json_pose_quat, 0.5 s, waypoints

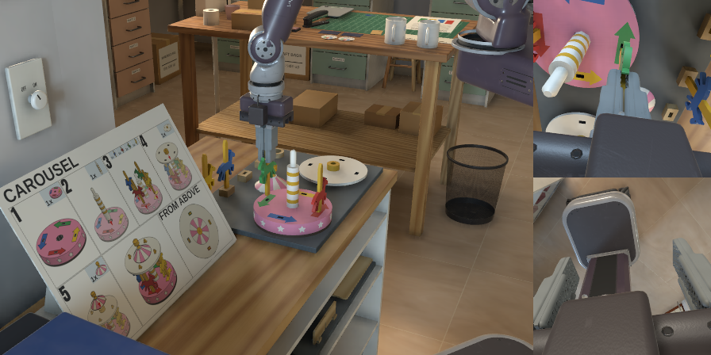R 311 -160 988, 0 0 -100, 0 -100 0, 94. L 262 547 904, 0 -1 -100, 81 58 0, 5. Base. Camera -825 1118 1422, 80 -42 -42, -47 -88 -1
{"right": {"position": [0.311, -0.160, 0.988], "rotation": [0.001, 1.000, 0.000, -0.001], "gripper": 0.094}, "left": {"position": [0.262, 0.547, 0.904], "rotation": [0.002, 0.458, 0.889, -0.002], "gripper": 0.005}, "base": [0.000, 0.000, 0.000]}

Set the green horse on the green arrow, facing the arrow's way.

{"right": {"rotation": [0.000, 1.000, 0.000, -0.001]}, "left": {"position": [0.261, 0.548, 0.898], "rotation": [0.002, 0.459, 0.888, 0.001], "gripper": 0.000}}
